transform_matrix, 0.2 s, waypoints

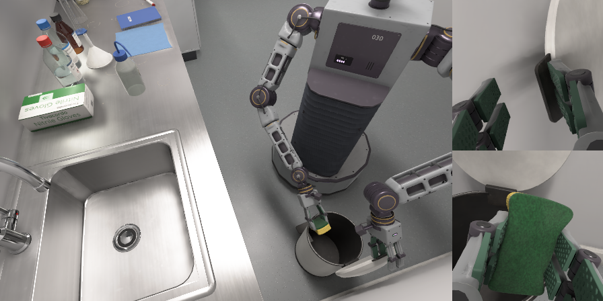R 604 118 422, 58 66 -48, 71 -70 -10, 47. L 707 321 634, 43 47 -77, -51 -58 -64, 55. Camera 1086 -17 1529, -48 -32 -82, -47 88 -6
right matrix: 0.398 0.711 0.580 0.604 0.286 -0.697 0.658 0.118 0.872 -0.097 -0.481 0.422; gripper: 0.047
left matrix: 0.746 -0.512 0.426 0.707 -0.666 -0.576 0.474 0.321 0.002 -0.638 -0.770 0.634; gripper: 0.055

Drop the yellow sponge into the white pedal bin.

right matrix: 0.463 0.700 0.544 0.581 0.372 -0.711 0.597 0.193 0.805 -0.074 -0.589 0.401; gripper: 0.044
left matrix: 0.746 -0.512 0.426 0.707 -0.666 -0.575 0.475 0.321 0.003 -0.638 -0.770 0.634
